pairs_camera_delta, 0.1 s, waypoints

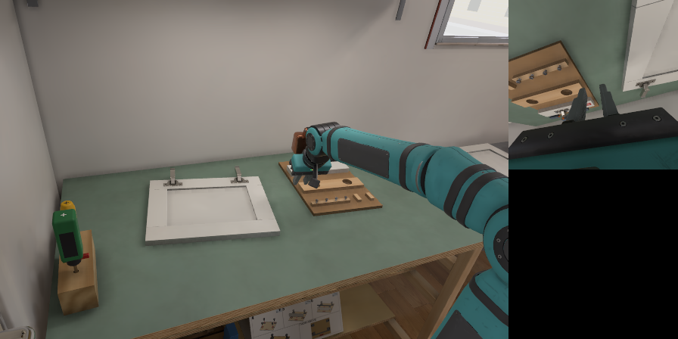R 148 35 1125, -18 51 84, -97 2 -22, 24. Base. Camera 1512, 8 -86 -50

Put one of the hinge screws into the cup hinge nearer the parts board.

position x=+39 y=+10 z=-2 rotation rx=+0.0 ry=+0.6 rz=-0.6 | base forward=+0 left=+0 turn_left=+0.0
